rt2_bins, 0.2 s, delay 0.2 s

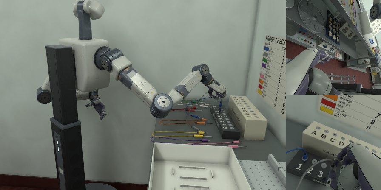R 571 -540 128, 27 16 -95, 61 -79 4, 2, tips 18 33 107, 18 56 108, 7 45 62, -10 43 56, -22 42 51. L 98 27 15, -83 -56 -4, -51 73 46, 96, tips 15 12 123, 21 -106 124, 4 -106 125, -13 -107 122, -28 -104 102. Base. Camera -656 -1246 591, 64 70 -31, 74 -67 1

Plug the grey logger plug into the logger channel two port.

0 137 128 122 137 112 91 253 128 128 128 128 128 128 128 128 128 128 128 128 128 128 128 128 128 128 128 128 128 0 128 128 128 128 128 128 128 128 128 128 128 128 128 128 128 128 128 128
